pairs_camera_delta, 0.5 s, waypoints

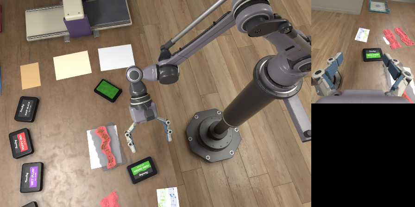R -11 137 779, 22 94 25, -94 27 -19, 106. Camera 879, 4 -36 -93

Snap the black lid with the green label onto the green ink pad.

position x=-41 y=+59 z=+32 rotation rx=+1.7 ry=-0.6 rz=-5.4
